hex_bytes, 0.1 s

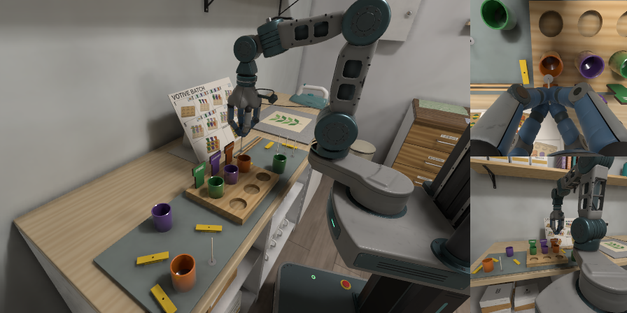R 42 332 720, 0 100 1, -98 0 -21, 0, tips 0 -7 158, 9 0 158, 0 10 158, -8 0 157. Camera 520, 2 52 86, 100 -5 0

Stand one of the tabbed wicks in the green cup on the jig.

8E38BE7F37FE80C804FFF800800800800800800800800800800800800
